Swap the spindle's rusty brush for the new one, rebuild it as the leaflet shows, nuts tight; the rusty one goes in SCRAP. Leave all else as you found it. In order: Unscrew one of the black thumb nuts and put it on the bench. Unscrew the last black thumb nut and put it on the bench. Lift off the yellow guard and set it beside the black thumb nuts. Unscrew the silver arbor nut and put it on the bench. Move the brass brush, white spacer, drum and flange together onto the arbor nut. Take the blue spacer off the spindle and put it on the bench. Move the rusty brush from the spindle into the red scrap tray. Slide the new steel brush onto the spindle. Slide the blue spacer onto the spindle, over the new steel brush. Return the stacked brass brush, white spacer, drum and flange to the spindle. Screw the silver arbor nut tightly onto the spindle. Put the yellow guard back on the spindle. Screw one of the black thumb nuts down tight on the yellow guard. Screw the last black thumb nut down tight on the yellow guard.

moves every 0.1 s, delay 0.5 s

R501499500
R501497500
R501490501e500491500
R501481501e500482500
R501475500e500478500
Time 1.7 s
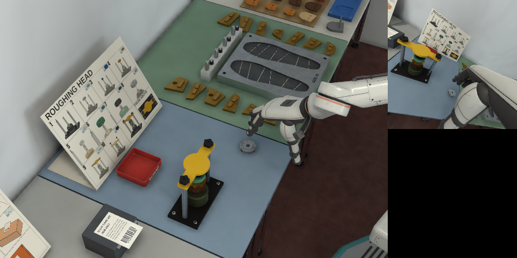C547 R559789503500600500426500568136t521485675i530648677m506649678r482650673l460647646e686697475

R501474500e501479500
R501477500e500480500
R501481501e500479500
R501489501e498482500
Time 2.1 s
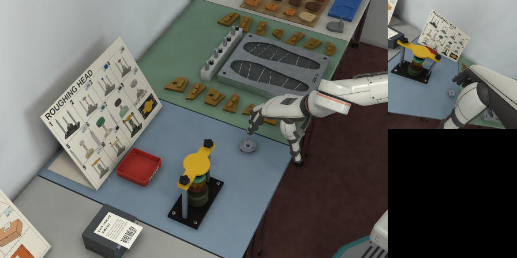C547 R559786503500600500426500568136t521485675i530648677m506649678r482650673l460647646e687696475

hold
R501499500
hold
hold
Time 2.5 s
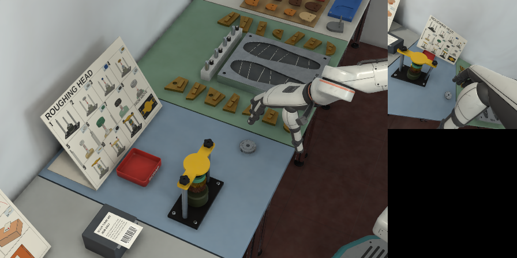C547 R559775503500600500426500568136t521485675i530648677m506649678r482650673l460647646e687687475

hold
B501503500
B506512500
B512525500
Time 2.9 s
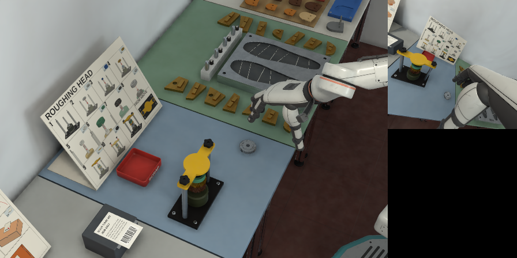C547 R559774503500600500426500568136t521485675i530648677m506649678r482650673l460647646e686682475

B519538499
B523546499
B524550500
B524550500
B521543499
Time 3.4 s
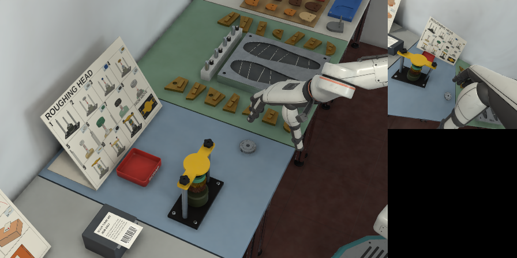C547 R558773502500600500426500568136t521484675i530648677m506649678r482650673l460647646e684682474

B518535499
B512523500
B505511500
hold
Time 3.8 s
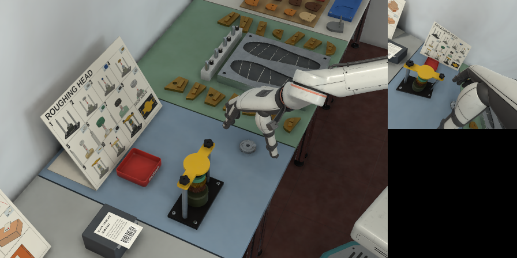C547 R537773495500600500426500568136t521484675i530648677m506649678r482650673l460647646e665682466

hold
hold
hold
hold
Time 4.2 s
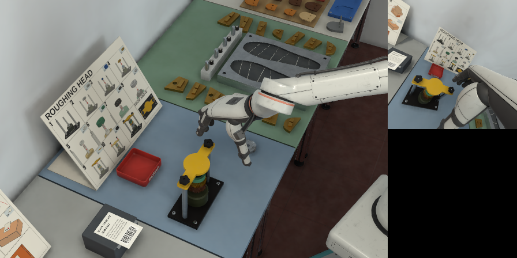C547 R521774489501600500426500568136t521484675i530648677m506649678r482650673l460647646e648682460

hold
hold
Rr500498500
Ri502500500m501500500r500472500l501489505
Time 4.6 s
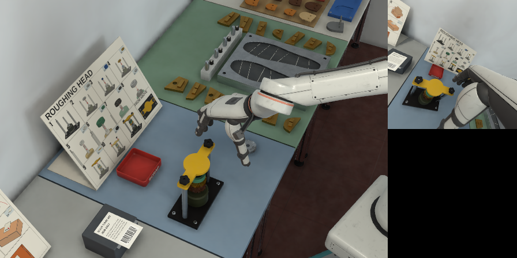C547 R521773489500600500427500568136t521484675i530648677m506649678r482650673l460647646e648682460

Ri503500500m502500500r501427480l505450508
Ri503500500m503500500r503413438l510415480
Rr503443427l509424439
Rr503481450l507463438
Rl501497463
Rr500500497l499503489
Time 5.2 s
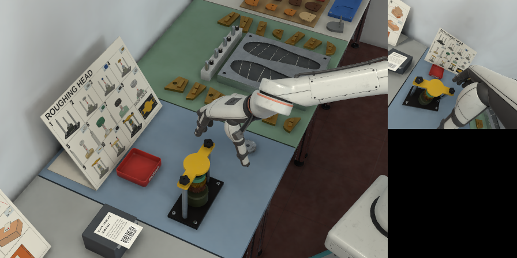C547 R521774489500600500426500568136t521485675i530648677m506649678r482642673l460645647e648682460

Rt500502501i500494501m500497500r500501494l501500494
R501499500500501500500t500508501i500489501m500492500l500499496
R501498501t500513501i500486500m500488500
R501497501500503500500t500514501i501489500m500488500l500500499
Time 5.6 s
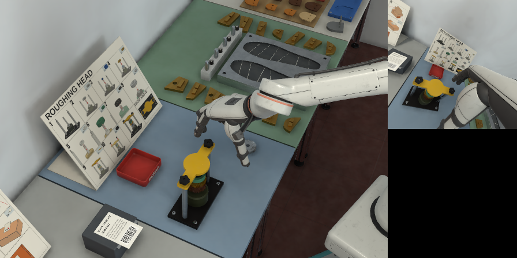C547 R521774489500600500427500568136t521484675i533648677m509649678r485557601l470554599e648682460

R501496501500505500500i501489500m500488500
R500496502500506500500i500487500m500488500
R499496503500507500500t500500498i500488500m500488500
R498497504500509500500t500500498i500488500m500488500
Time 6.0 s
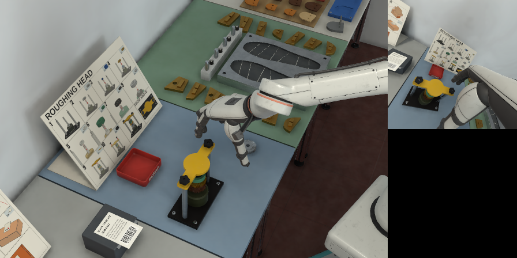C547 R521774489500600500427500568136t521486676i533642678m509646678r486557595l470556586e648682460

R498497505500511500500t500507499i500488500m500488500
R498498506500513500500t500512500i500488500m500488500
R497497507500514500500t500512500i500488500m500488500
R496498508500514500500t500512500i500488500m500488500
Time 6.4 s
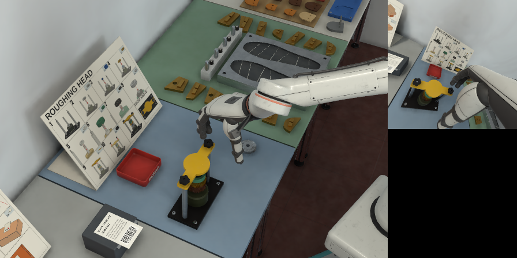C547 R521772489500600500431500573104t522502679i534625678m509630678r486557594l470556585e647682460

R496498508500515500500t500511500i500489500m500488500
R496499508500515499500t500511500i500495500m500489500
R496499509501515499500t500511500i500497500m500495500
R496500509501515500500t500511500m500496500
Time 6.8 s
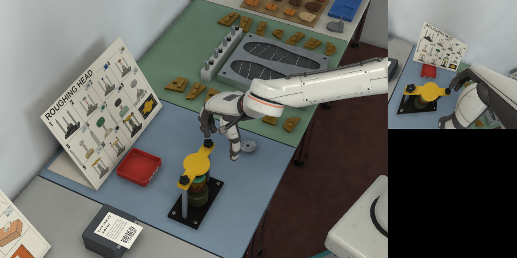C547 R519771491500600500445500583083t522507677i534610678m509614678r486557594l470556585e643682460

R496501508500515500500t500512500
R497501508500515500500t500503499i500497499m500497499
R497501508500515499500t501514497i499492498m500492497r500500497l500500497
R497502508500515499500t500503500i500500501m501500500r499500500l501500500
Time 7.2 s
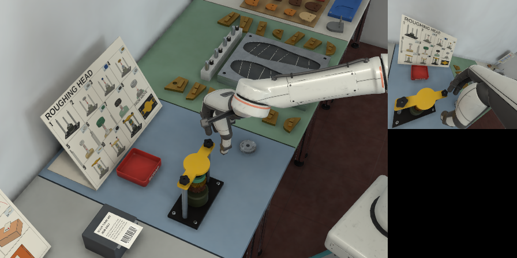C547 R517770494500600500464500593055t522522677i534596678m509599678r486557594l470556585e635683461

R496504507500515500500t500508499i500499500m500498500r500500499l500500499
R497505506500514500500t501515496i499494498m500495498r500501497l500501497
R498505506500514500500t499498501i500502500m500502501r500500501l500500501
R499505505500513500500
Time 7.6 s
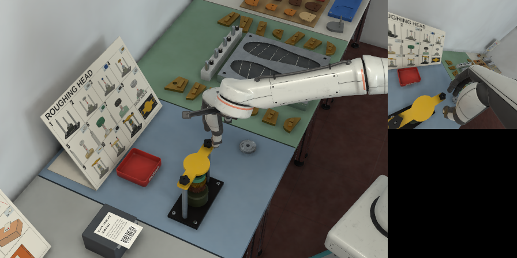C547 R515771498500600500487500599039t522534677i534595678m509595678r486557594l470556585e626685461

R499506504500512500500l500500502
R499507503500512499500l500500501
R499508502500511499500m500501500
R500507502500509500500
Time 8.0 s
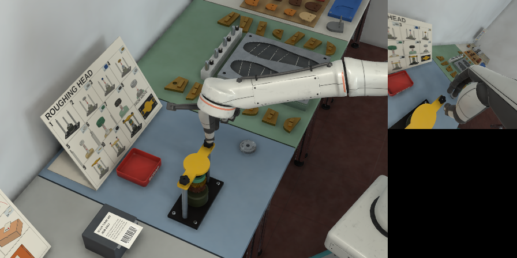C547 R513772501500600500510500599025t522544675i533590677m509591676r486557592l470556583e616688462

R501506501500507500500l501500500
R501504501500506500500
R502504500500504500500
R502502500500503500500
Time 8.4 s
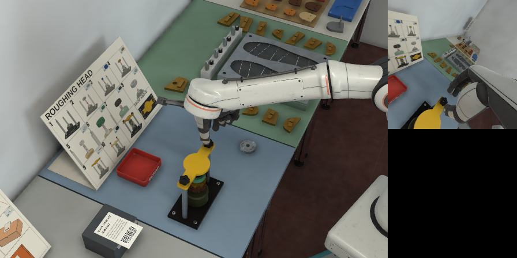C547 R512775503500600500529500596035t521538677i533595678m509594678r486557594l469556584e609692463

hold
R501500500
hold
hold
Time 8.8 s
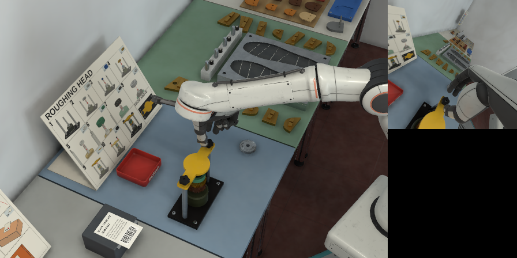C547 R511778503500600500541500591036t521538677i533595678m509595678r486557594l470556585e604694463

hold
hold
hold
R502498500
R503498500
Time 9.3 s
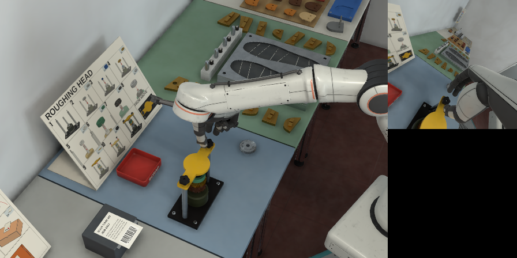C547 R511779503500600500543499590036t521538677i533595678m509595678r486557594l470556585e603695464

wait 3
R501506501t500501500i500499500m500499500
R502513501
R502515501
R502512501t500503500i500498500m500497500
R502507500t500505500i500495500m500495500
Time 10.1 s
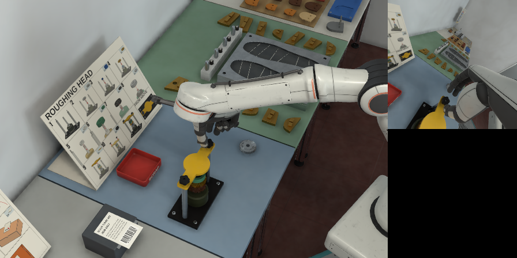C547 R512779503500600500543499590036t521538677i533595678m509595678r486557594l470556585e603694464

Rt500505500m500495500
Rt500505500i500495500m500495500
Rt500505500i500495500m500495500
Rt501507498i500497499m500497499r500500499l500500499
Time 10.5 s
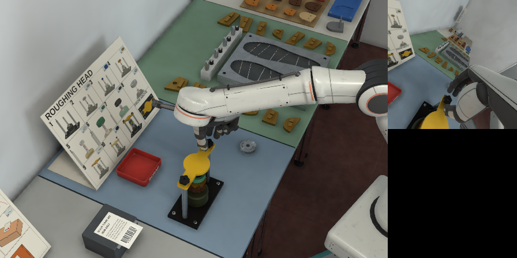C547 R512784504500600500543500590034t521539677i533594678m509594678r486557594l470556585e602695464

Rt502522493i498490497m499492496r500500496l500500497
R501500500501498500500t503532488i497485494m499487493l501500496
R501499501501487500500t503530489i498486495m499489495r500500496l501501496
R502498502500474500500t504532488i498483494m500487494r500500496l501501496
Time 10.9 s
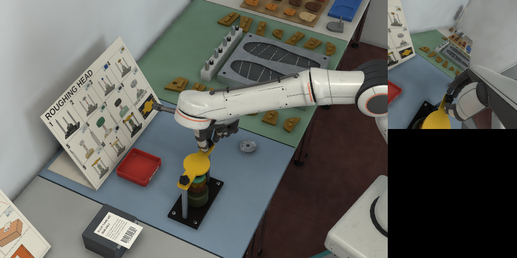C547 R512786504500600500543500590025t521543677i534589678m509589678r486557594l470556585e602695464

R502498502500462501500t504533488i497482494m500486495r500500496
R502498502500454501500m500487495r500501496l501501497
R502498502500451501500t503532488m499488495r500501496l500501497
R501498501500452501500t503531489i497484495m499490495r500501496l500501497
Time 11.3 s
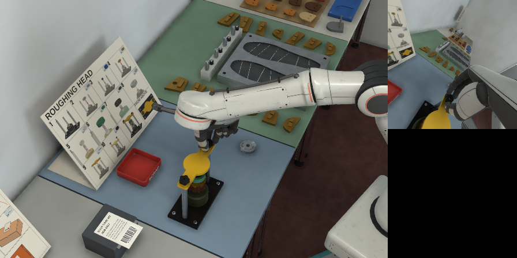C547 R512786503500600501542499591019t521546676i533588678m508585677r486557591l470556582e602695464

R501498501501458501500t502529490i498485495m500491496r500501496l500501497
R502498501500463502500t502526491m500492496l500501497
R502498501500470502500t501525492i498486496m500492497r499501497
R501498500500478502500t501521493i498488496m500493497r499501499
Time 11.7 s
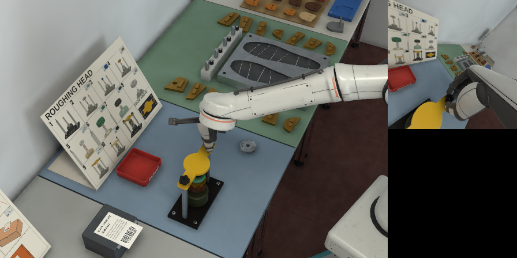C547 R512786503501600500492500600018t522546676i534587678m509584677r486557586l470557578e617688463

R501498500500487501500t500509498i499495499m500497499
Rt501500500i499500500m500500499r501500501l500500501
Rt500499500i500501500m500501500
Rt500499500i500502500m500501500
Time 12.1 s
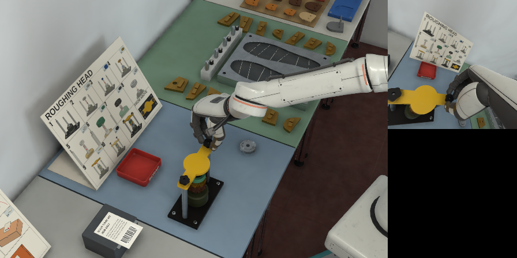C547 R512786504502600500433501574018t522547676i534588678m508584677r486558582l469559574e632684463

Rt500498500i500502500m500502500
Rt500496500i500504500m500505500r500499501l501499501
Rt500495500i500505500m501508500r499499506l501498505
Ri500502500r499499505l500499505
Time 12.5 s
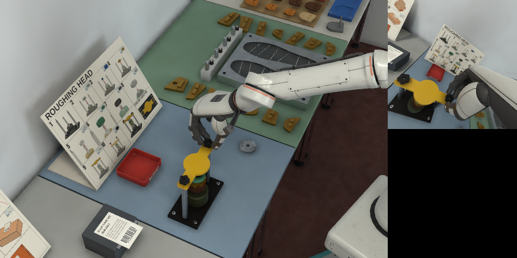C547 R512786504501600501419500558020t522545677i534589678m508585677r486559581l469559573e635683463

Rl500499505
R498499503t500497500i499501500m500502501r500500503l500500504
R492498508
R491499511r500500503l501500502
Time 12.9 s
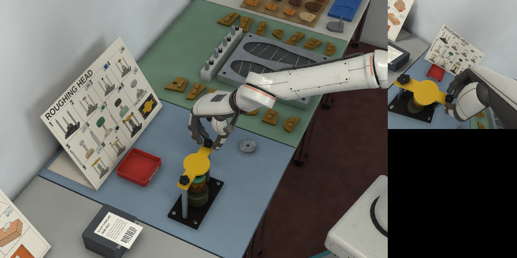C547 R512786504500600500419500558028t522542677i534593678m508590677r487558582l469558574e635683463

R497499513r500500503l501500502
R500499514500500501500t499506499r500500503
R498499515t498510499r500500503l500499502
R493499513t499512499r500500503
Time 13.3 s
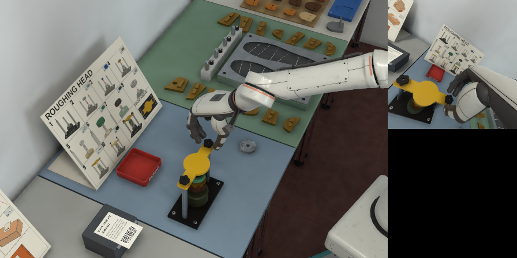C547 R511785504500600500419500558036t522538677i534595678m509595678r486557588l469557581e635683464

R488499507t502513498r500500502
R486499501t505513498l501499501
R487499496t508511498
R490499491t509506499
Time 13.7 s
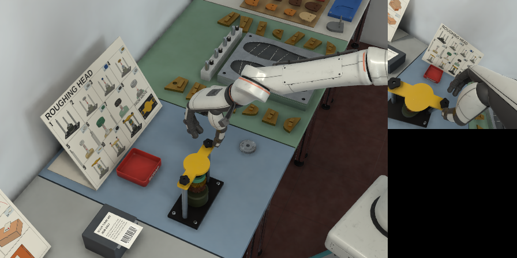C547 R510785509501600500419501558046t521528678i533596678m509596678r486557592l470557583e632684465

R493499487t509501501
R499499485t508496502
R505499486t504493502
R510500489t502490502
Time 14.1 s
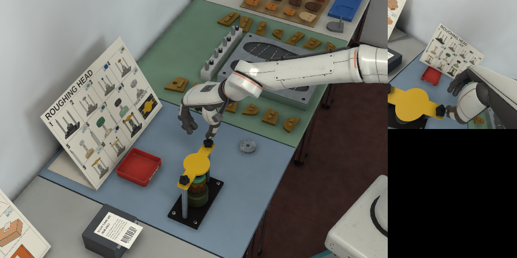C547 R505785512500600500419501558033t516541675i533596678m509596678r486557594l470555585e627685467

R514500492t500485503
R516500498t495484503
R517500503t491484503
R515501509t489486502
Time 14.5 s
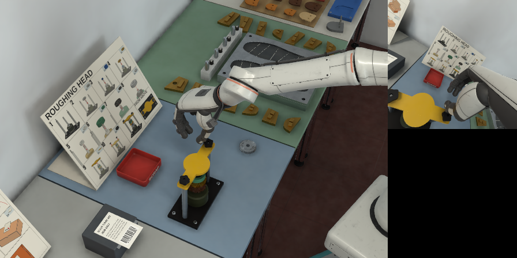C547 R502785507500600500419500558025t524549674i533596678m509596678r486557594l470555585e626685466

R511502514t487491501
R504501515t488499499
R498500514t492504499
R493499510t496506499
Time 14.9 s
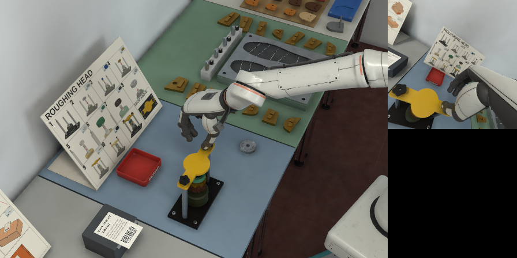C547 R506785504499600500419499559032t532543676i533596678m509596678r486557594l470555585e630684465

R490499506t500507499
R489499501t503508499
R488499497t506509499
R490498492t509509499
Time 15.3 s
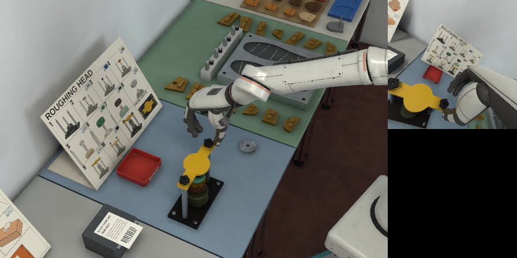C547 R509785510500600500419500559047t518527678i533596678m509596678r486557594l470555585e632684465

R493499487t512507500
R498500484t514501501
R504499483t515494503
R511499487t509490503
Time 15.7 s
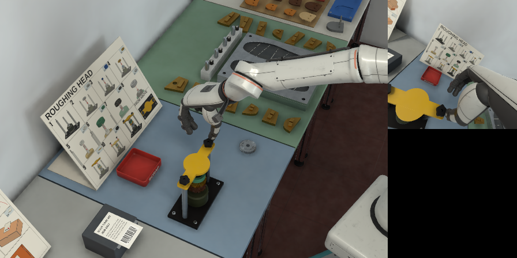C547 R505785512500600500419500558042t511532676i533596678m509596678r486557594l470555585e628685467

R515501491t504487503
R516503498t499484503
R516502503t494485502
R515502504t492490502i500498500m500498500
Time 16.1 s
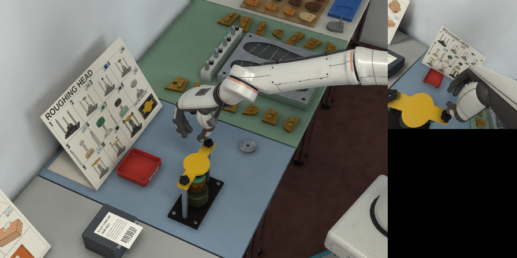C547 R502785508500600500419500558026t522548674i533596678m509596678r486557594l470555585e626685467

R514503501t490494502
R511501497t490501500
R509500495t494504500
R507499496t498506499
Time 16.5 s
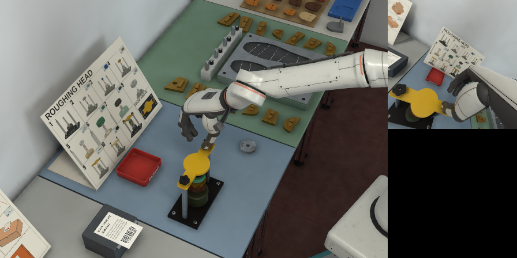C547 R506784505499600500419499559035t533540676i533596678m509596678r486557594l470555585e630684465

Rt501506499
R502499499
hold
hold
